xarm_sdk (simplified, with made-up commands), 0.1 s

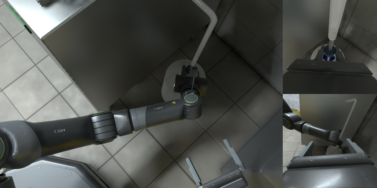R 592 84 452, -11 99 -7, 93 13 35, 110. L 682 386 293, 36 74 -56, 90 -44 0, 34. Camera 399 105 1232, 8 25 -96, 95 -31 0
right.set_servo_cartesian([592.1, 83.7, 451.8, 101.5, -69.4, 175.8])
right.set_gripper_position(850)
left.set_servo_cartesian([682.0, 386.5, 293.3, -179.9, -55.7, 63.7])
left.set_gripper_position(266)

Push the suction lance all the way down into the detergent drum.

right.set_servo_cartesian([592.6, 83.7, 451.2, 101.6, -69.4, 175.7])
left.set_servo_cartesian([681.7, 386.8, 291.2, -179.9, -55.1, 63.7])
left.set_gripper_position(389)
